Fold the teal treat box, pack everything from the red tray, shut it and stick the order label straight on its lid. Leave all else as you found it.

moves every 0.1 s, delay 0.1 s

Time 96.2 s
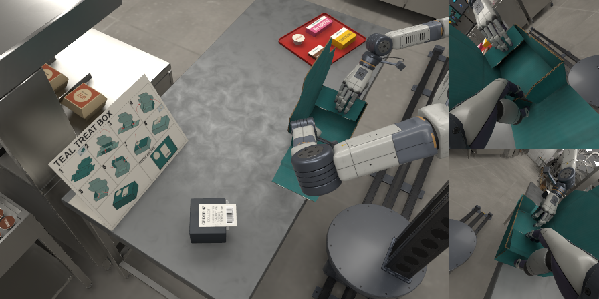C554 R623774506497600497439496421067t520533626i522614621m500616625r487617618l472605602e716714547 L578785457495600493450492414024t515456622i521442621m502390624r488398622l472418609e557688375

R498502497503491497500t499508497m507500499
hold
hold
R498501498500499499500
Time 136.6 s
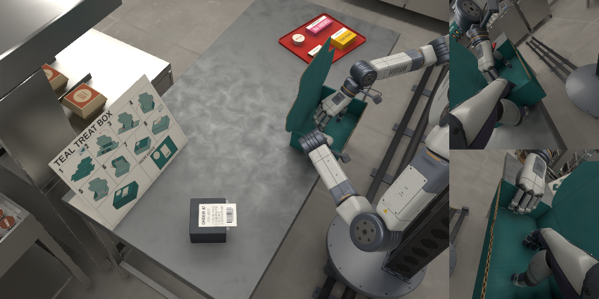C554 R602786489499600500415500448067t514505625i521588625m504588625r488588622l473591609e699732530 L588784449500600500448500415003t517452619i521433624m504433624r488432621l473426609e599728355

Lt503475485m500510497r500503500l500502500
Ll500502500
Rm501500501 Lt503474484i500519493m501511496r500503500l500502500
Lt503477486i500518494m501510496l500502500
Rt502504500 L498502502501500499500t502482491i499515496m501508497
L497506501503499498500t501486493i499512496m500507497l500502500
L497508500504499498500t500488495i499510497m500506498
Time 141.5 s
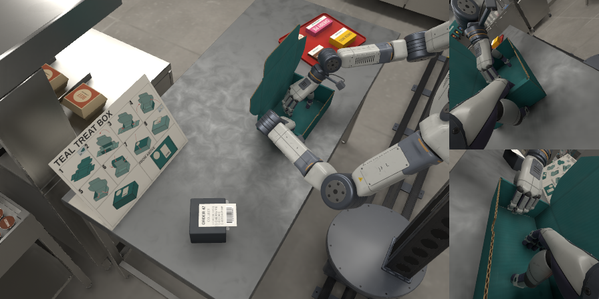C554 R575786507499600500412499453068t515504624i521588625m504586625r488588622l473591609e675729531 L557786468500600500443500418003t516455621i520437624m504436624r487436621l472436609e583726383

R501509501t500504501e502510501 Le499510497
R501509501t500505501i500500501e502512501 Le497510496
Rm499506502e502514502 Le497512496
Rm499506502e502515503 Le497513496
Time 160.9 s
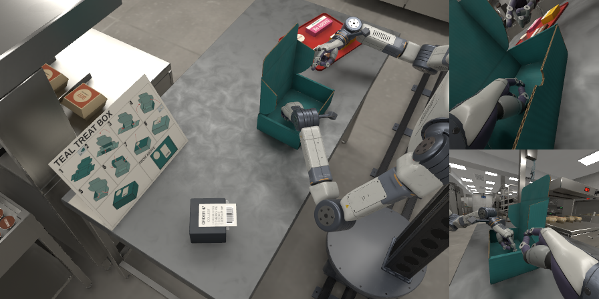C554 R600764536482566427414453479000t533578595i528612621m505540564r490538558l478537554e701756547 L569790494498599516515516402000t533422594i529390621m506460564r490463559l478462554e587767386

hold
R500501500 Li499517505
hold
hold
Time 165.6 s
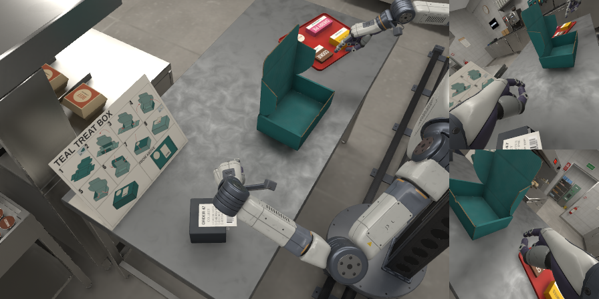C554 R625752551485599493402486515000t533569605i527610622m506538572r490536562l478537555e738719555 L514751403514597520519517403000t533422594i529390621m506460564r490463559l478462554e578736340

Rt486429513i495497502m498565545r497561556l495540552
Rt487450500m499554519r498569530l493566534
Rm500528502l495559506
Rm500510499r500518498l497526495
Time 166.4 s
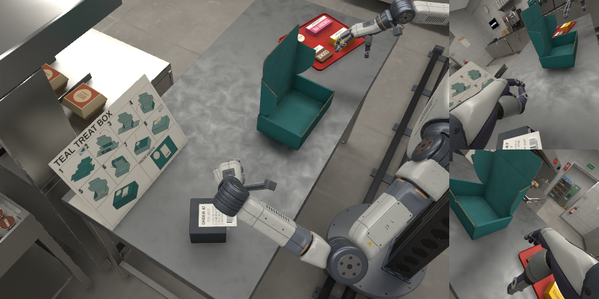C554 R625752551485599493402486515096t515488623i521606624m504606625r487607622l473603603e738719555 L514751403514597520519517403000t533422594i529390621m506460564r490463559l478462554e578736340

B500465500
B500453499
B500446499
B500445499
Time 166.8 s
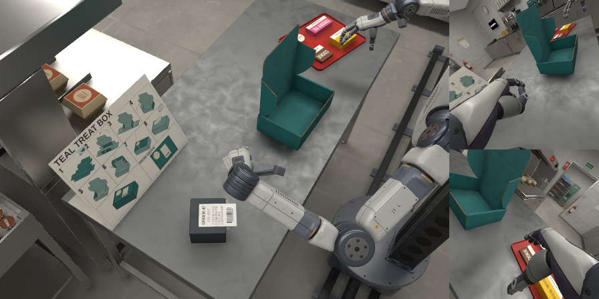C554 R634752565485599493402487515096t515488623i521606624m504606625r487607622l473603603e745719567 L522751417514597520519517403000t533422594i529390621m506460564r490463559l478462554e585736351

B500451499
B500462499
R498499497 B500477500
hold
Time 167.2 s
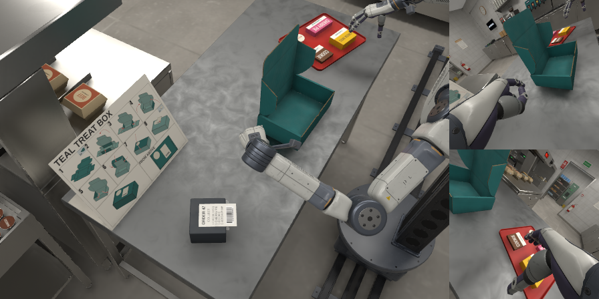C554 R645753583485599493402486516096t515488623i521606624m504606625r487607622l473603603e757719585 L533750435514597519518517403000t533422594i529390621m506460564r490463559l478462554e596736370

hold
B500500500
hold
R501502503
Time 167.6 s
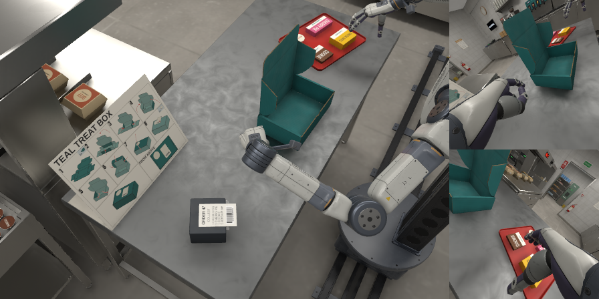C554 R644752582485599493402487515096t515488623i521606624m504606625r487607622l473603603e758719587 L532751434514597520519517403000t533422594i529390621m506460564r490463559l478462554e597736371

R500502503499501500500e498501501
R497501501499502499500e496502502
R495501500499502499500e496503502
R495503502498503499500e495502503
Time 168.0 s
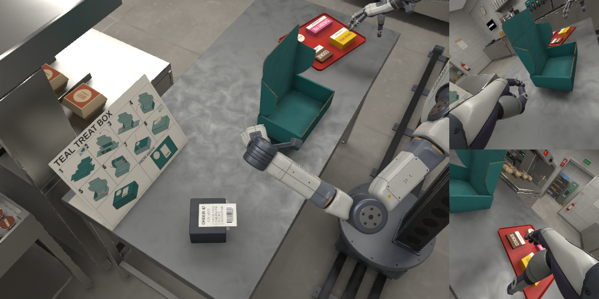C554 R644753583486599492402488517096t515488623i521606624m504606625r487607622l473603603e757719587 L533751435514597520519517403000t533422594i529390621m506460564r490463559l478462554e597736372

R495504504498503499500e494501504
R494504504498504499500e492502504
R493504504498504498500e491501505
R492505504498505498500e489499506
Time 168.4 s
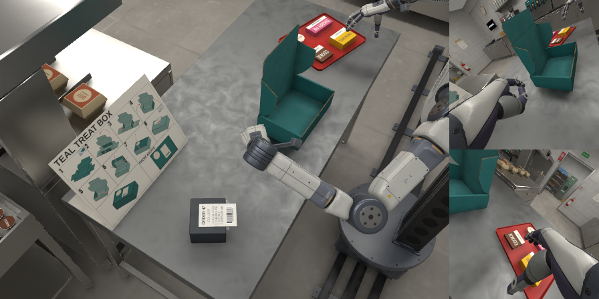C554 R642754585487599490403490523096t515488623i521606624m504606625r487607622l473603603e754719589 L533750435514597520518517403000t533422594i529390621m506460564r490463559l478462554e597736372

R492505505498505498500e489499506
R492504506498505498500e489499506
R491504508498506497500e488498507
R491504508499507497500e487497507
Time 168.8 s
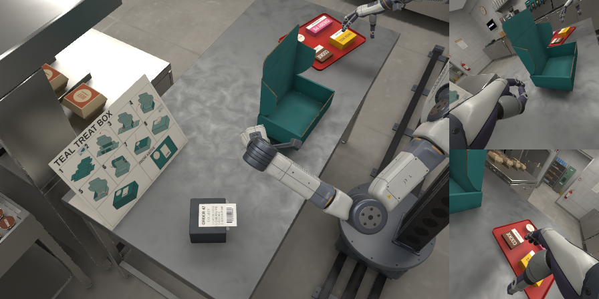C554 R638756587490599488405494530096t515488623i521606624m504606625r487607622l473603603e750719591 L533751435514597520519517403000t533422594i529390621m506460564r490463559l478462554e597736372

R492504509499507497500e488495507
R493504510500507497500e489494507
R493503512501508497500e489493507
R493503513501508497500e488491507
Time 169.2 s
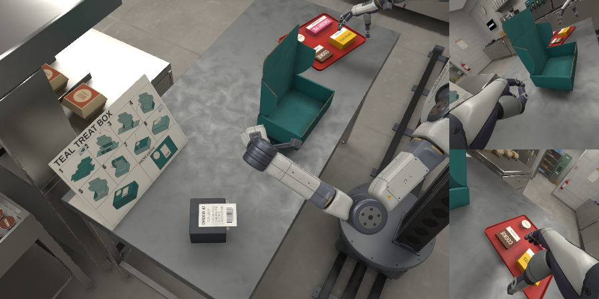C554 R635758591493599488408499540096t515488623i521606624m504606625r487607622l473603603e744717594 L533751435514597520519517403000t533422594i529390621m506460564r490463559l478462554e597736372

R494502514501508497500e489491506
R496501515502508497500e491491505
R497500516502509497500e492491505
R498499517502509498500e493488505
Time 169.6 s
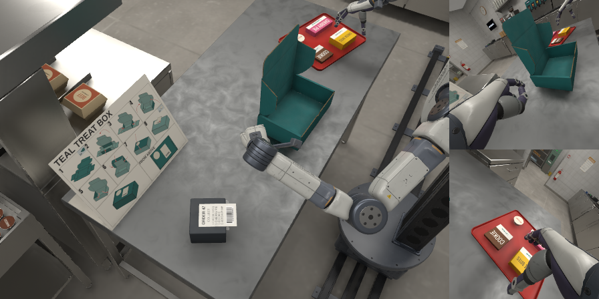C554 R633759597497600491414502551096t515488623i521606624m504606625r487607622l473603603e740714597 L533751435514597520519517403000t533422594i529390621m506460564r490463559l478462554e597736372

R499499517503508498500e494489504
R500499516503508498500e494491503
R500498515503508498500e495492503
R501497515503507499500e495489503
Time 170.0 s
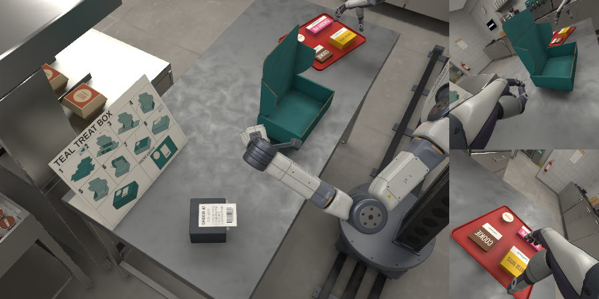C554 R633759604499600494421502561096t515488623i521606624m504606625r487607622l473603603e737710598 L533751435514597520519517403000t533422594i529390621m506460564r490463559l478462554e597736372

R501497514503506499500e497492502
R502497513502506499500e499494501
R502498511502505499500e498495501
R502498509502504500500e498494501
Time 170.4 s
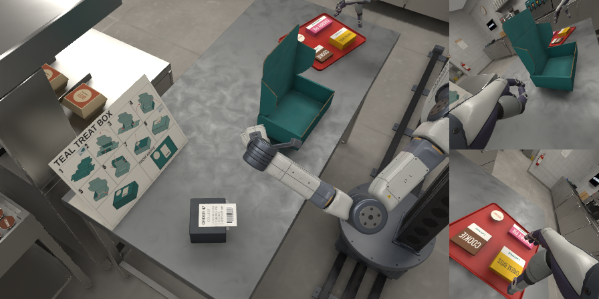C554 R633757610500600498427501568096t515488623i521606624m504606625r487607622l473603603e735706599 L533751435514597520519517403000t533422594i529390621m506460564r490463559l478462554e597736372

R501499506501503500500e498494501
R501499504501502500500e500498500
R500499502e499501500
R500500501e500501500
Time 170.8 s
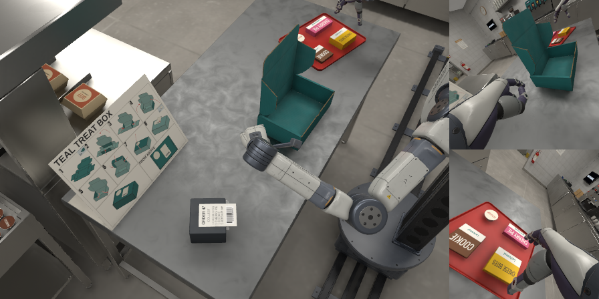C554 R634757613500600500430500571096t515488623i521606624m504606625r487607622l473603603e735704599 L533751435514597520519517403000t533422594i529390621m506460564r490463559l478462554e597736372

Re500500500
hold
hold
R500509500t500503501i500494502m500499500r500495500l499498501
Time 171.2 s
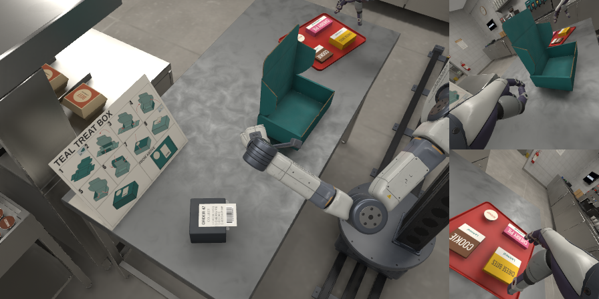C554 R634757613500600500430500571096t515488623i521606624m504606625r487607622l473603603e735704599 L533751435514597520519517403000t533422594i529390621m506460564r490463559l478462554e597736372

R500518500t500514503i499488503m500496500
R501523500499501499500t500505501i500494501m500499500
R501521500t500516503i500492502m500494501l500502499
R500513500500500500500t500495499i500505499m500498500
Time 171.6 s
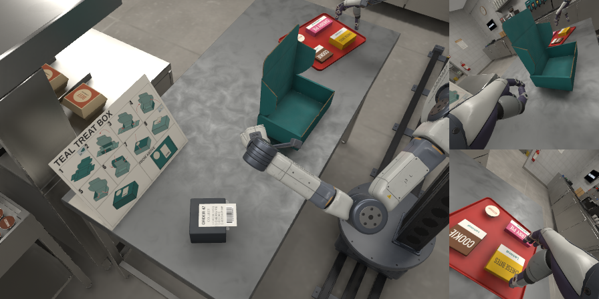C554 R634764613501600499430501572089t515497625i521597626m504604625r488602622l472598605e734706599 L533751435514597520519517403000t533422594i529390621m506460564r490463559l478462554e597736372

R500505499
hold
hold
hold
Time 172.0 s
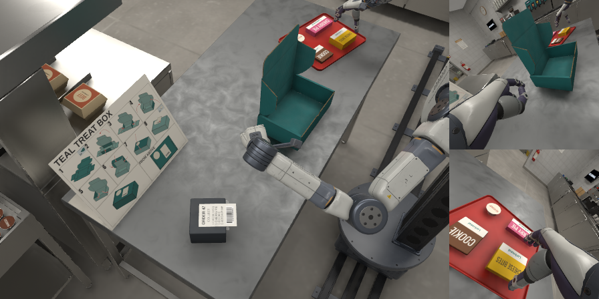C554 R634766613500600500430501571094t515492624i521601626m504602625r488602622l472601604e734707599 L533751435514597520519517403000t533422594i529390621m506460564r490463559l478462554e597736372

hold
hold
R500499501
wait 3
R500506500
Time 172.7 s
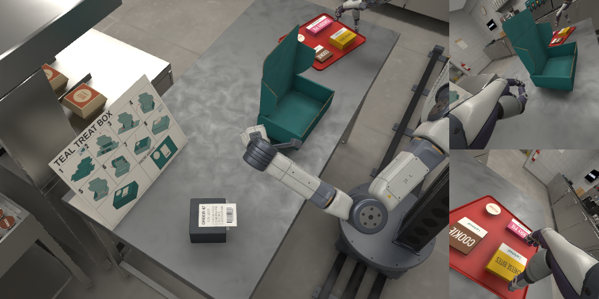C554 R634766613500600500430501571094t515492624i521601626m504602625r488602622l472601604e734707599 L533751435514597520519517403000t533422594i529390621m506460564r490463559l478462554e597736372

R500512500
R500520499
R501527499500501500500
R501531499
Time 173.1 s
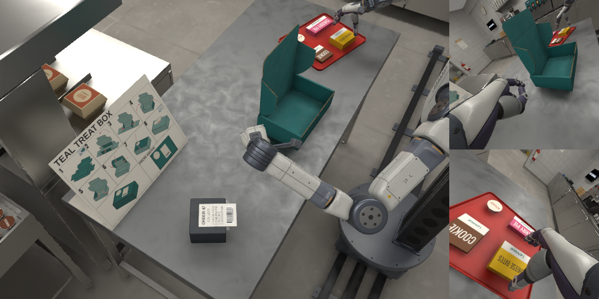C554 R634772613501600500430501571094t515492624i521601626m504602625r488602622l472601604e733708599 L533751435514597520519517403000t533422594i529390621m506460564r490463559l478462554e597736372

R501530499
R500523499501501501500e494503501
R500515499e495501501
R500507499e498502500
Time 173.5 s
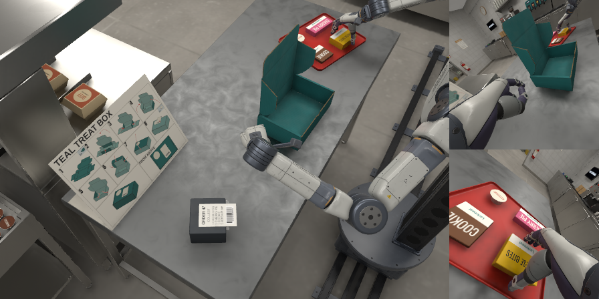C554 R634783613500600500431500572094t515492624i521601626m504602625r488602622l472601604e731711599 L533751435514597520519517403000t533422594i529390621m506460564r490463559l478462554e597736372

hold
hold
hold
Rt500505500i500495500m500495500r500496500l500496502
hold
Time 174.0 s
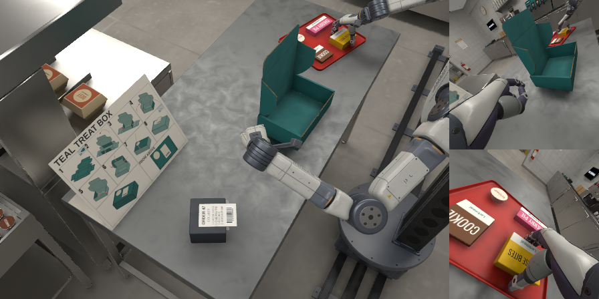C554 R634784612500600500431499573094t515492624i521601626m504602625r488602622l472601604e731711599 L533751435514597520519517403000t533422594i529390621m506460564r490463559l478462554e597736372

Rt500504500m500495500r500496500l500496502
Rt500504500i500497500m500495500r500496500l500496502
Rt500504500i500496500m500495500r500496500l500496502
Rt500504500i500496500m500495500r500496500l500496502
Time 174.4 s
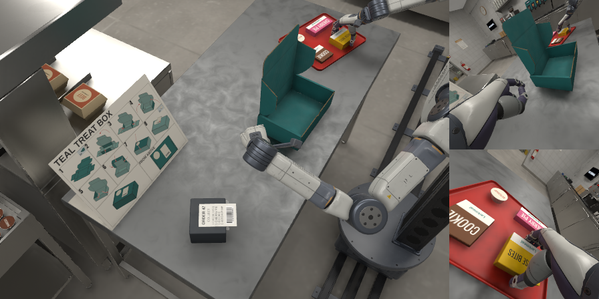C554 R634784612500600500431499573082t515498625i521596626m504595625r488597622l472596607e731711599 L533751435514597520519517403000t533422594i529390621m506460564r490463559l478462554e597736372

Rt500504500i500496500m500495500r500496500l500496501
Rt500504500i500496500m500495500r500496500l500496501
Rt500499500i500496500m500495500r500496500
Ri500496500m500495500r500496500l500502500
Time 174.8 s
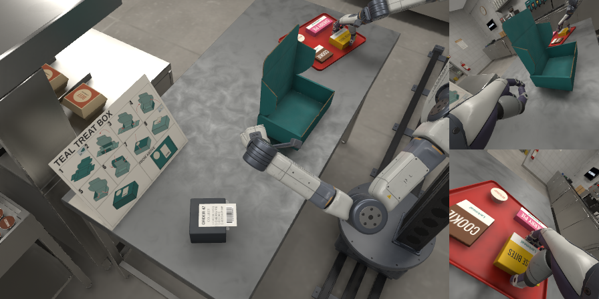C554 R634784612500600501431499573073t516502625i521590626m504589625r488592622l473589609e731711599 L533751435514597520519517403000t533422594i529390621m506460564r490463559l478462554e597736372

Ri500496500m500501500r500496500
Ri500496500r500495500
Rt499504501i501500500m500499500r500494500l500501500
Rt500510501i500497500m500496500r500496500l500499500
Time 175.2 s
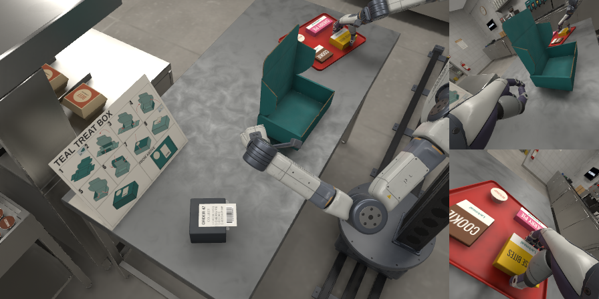C554 R634784612500600501431499573073t516499624i521587626m504588625r488587622l472590609e731711599 L533751435514597520519517403000t533422594i529390621m506460564r490463559l478462554e597736372

Rt500516501i500495500m500495500r500499500
Rt500516500i500493500m500496499
Rm500496499l500498500
Rm500495499
hold
Rl500499500
